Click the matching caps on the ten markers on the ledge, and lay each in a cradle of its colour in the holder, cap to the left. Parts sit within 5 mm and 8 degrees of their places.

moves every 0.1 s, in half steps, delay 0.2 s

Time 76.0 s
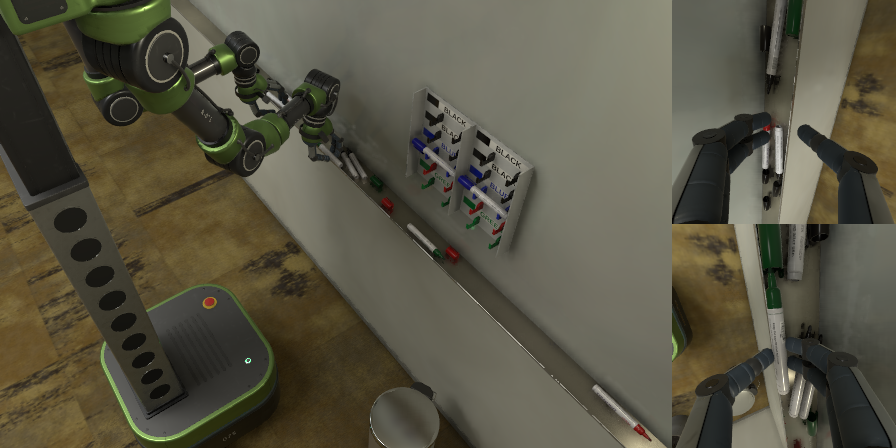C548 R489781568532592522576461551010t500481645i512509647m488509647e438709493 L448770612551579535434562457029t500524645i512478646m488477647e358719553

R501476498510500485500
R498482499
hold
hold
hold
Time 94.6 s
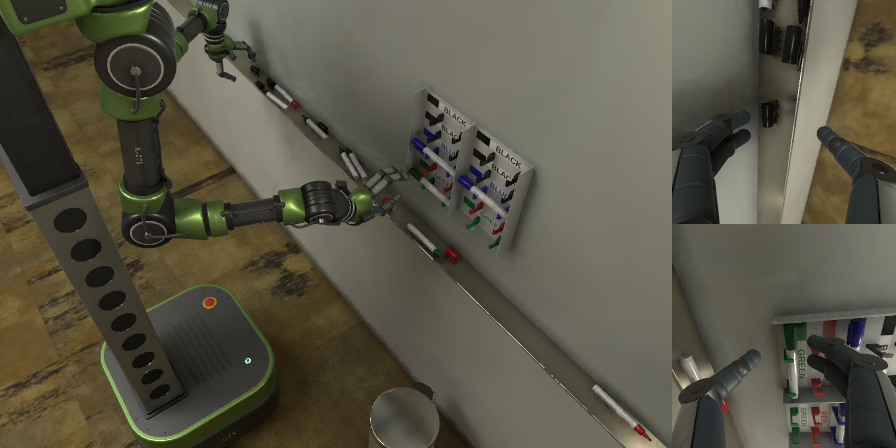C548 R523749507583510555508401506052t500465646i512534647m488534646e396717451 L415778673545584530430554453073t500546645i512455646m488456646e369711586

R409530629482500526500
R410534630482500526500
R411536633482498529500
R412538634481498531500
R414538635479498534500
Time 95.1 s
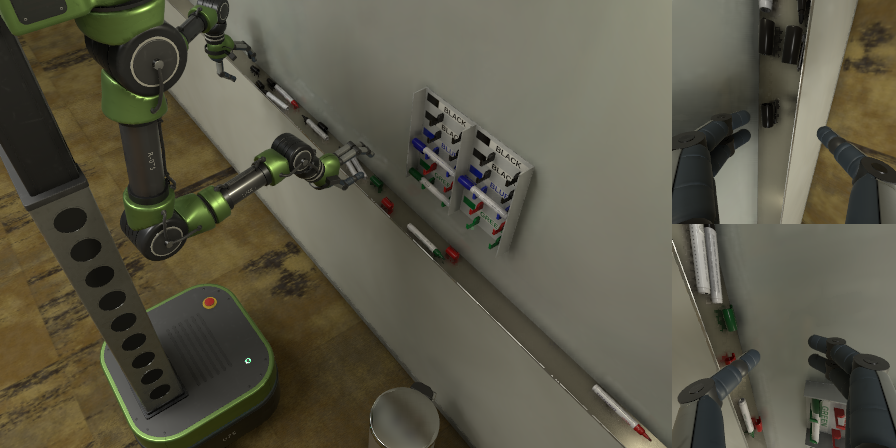C548 R502757538578536551530407520052t500465646i512535647m488534646e406718448 L415778673545584530430554453073t500546645i512455646m488456646e369711586

R416540636478498536500
R417540637477498537500
R421542640477500537500
R425542638476500539500
R428544633477498537500
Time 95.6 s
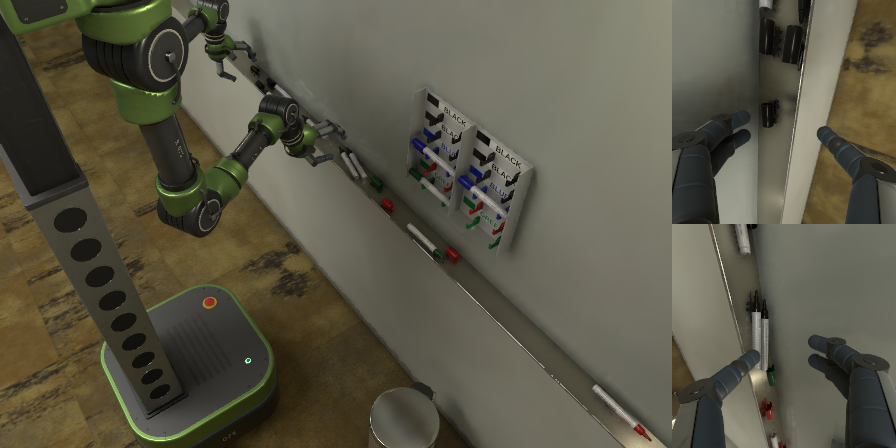C548 R484766567566561543551421534052t500465646i512535647m488534647e420718470 L415778673545584530430554453073t500546645i512455646m488456646e369711586

R435542623477498537500
R443536607480498532500
R454528587483500527500
R470518554490500518500
R485508526
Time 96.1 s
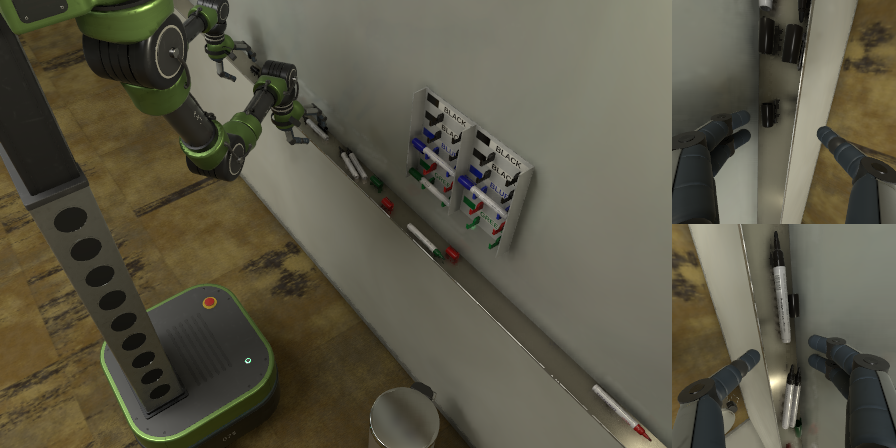C548 R472775590550580533567440545052t500465646i512535647m488534647e429708500 L415778673545584530430554453073t500546645i512455646m488456646e368711585

hold
hold
hold
hold
hold
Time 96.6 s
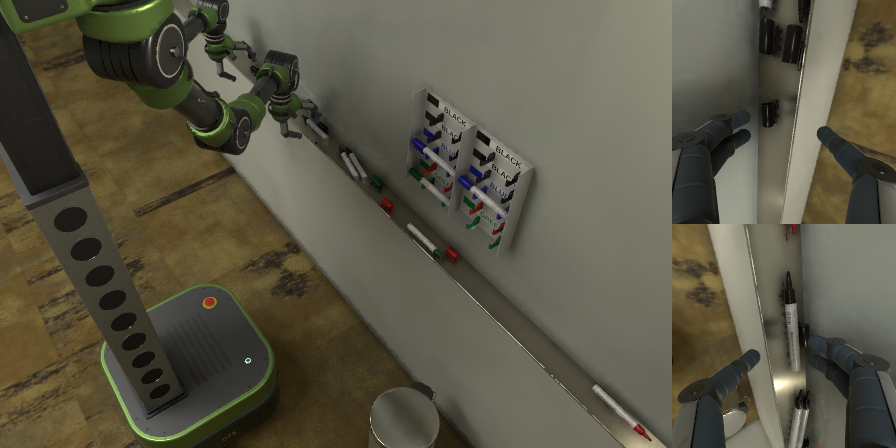C548 R469777595545584530570445546052t500465646i512535647m488534647e430705505 L415778673545584530430554453073t500546645i512455646m488456646e368711585

R503504499495500507500
R507512500491498513500
R509518501485498519500
R509522501485498519500
R508524503490500515500
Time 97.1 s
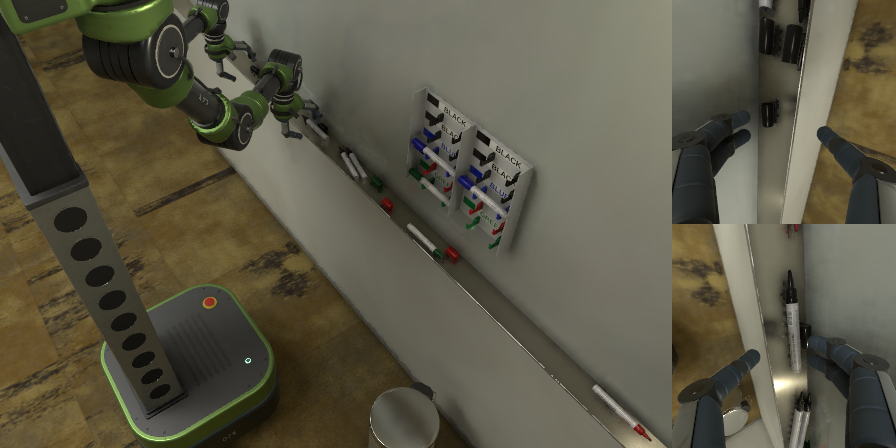C548 R470779596540588527573452549052t500465646i512535647m488534647e433702510 L415778673545584530430554453073t500546645i512455646m488456646e368711585

R506526502
R501522498
R495514494
R488504489
R481502485
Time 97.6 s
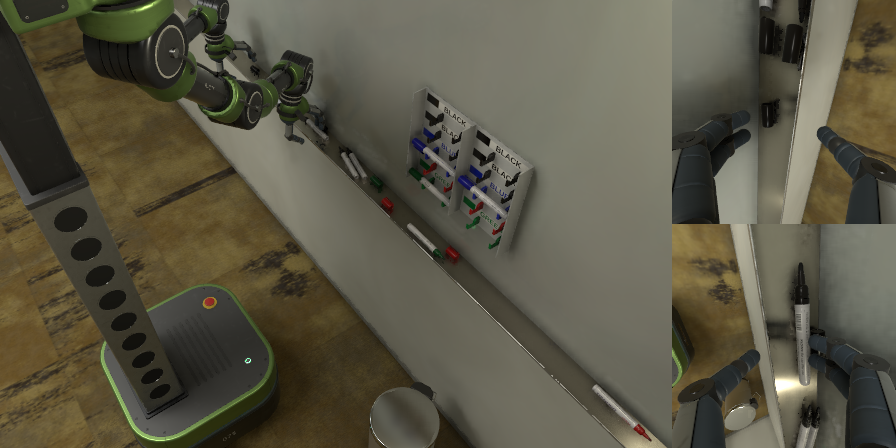C548 R471783597534591523575459551053t500465646i512535647m488535646e437696516 L415778673545584530430554453073t500546645i512455646m488456646e368711585

R476500481
R476502479i500498499
R478502480i500497499m500498500
R479504481m500497500
R484496484i500495500m500496500
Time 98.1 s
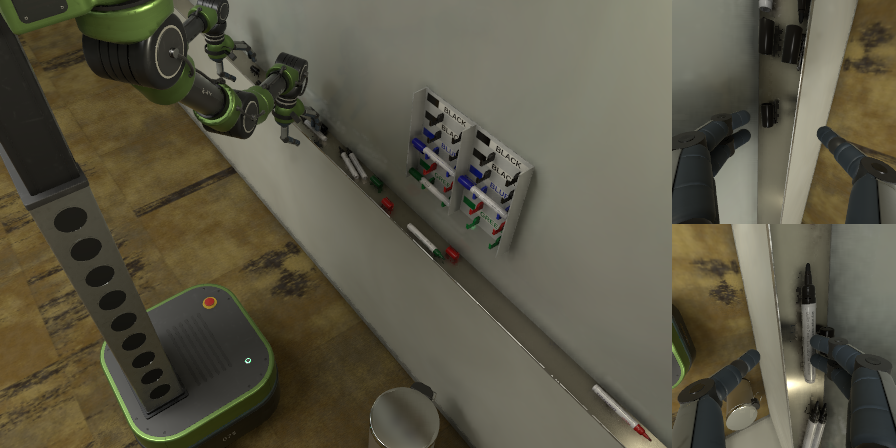C548 R467783594535591524575458551055t500465646i512537647m488537647e434700511 L415778673545584530430554453073t500546645i512455646m488456646e368711585

R492486490m500495500
R509480504i500495500
R526476515i500499500m500499500
R529480518i500501500m500501500
R524486514i500502500
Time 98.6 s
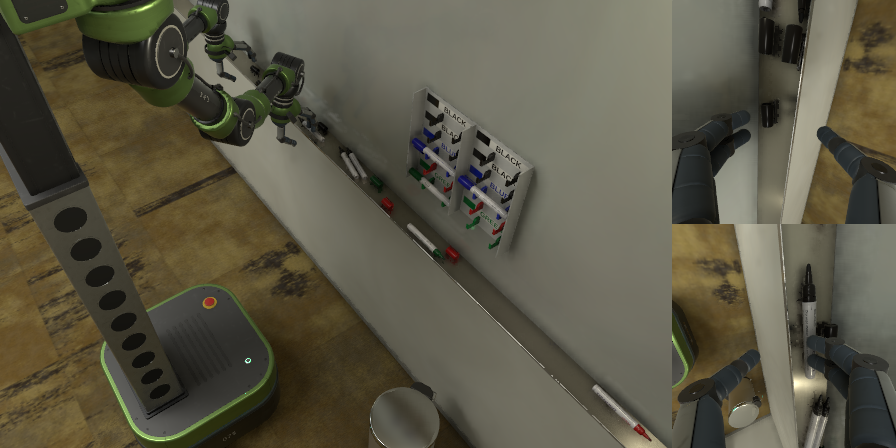C548 R467781594534591523575459551051t500465646i512532646m488533647e433701511 L415778673545584530430554453073t500546645i512455646m488456646e368711585

hold
Rm500501500
hold
R499498497
hold
hold
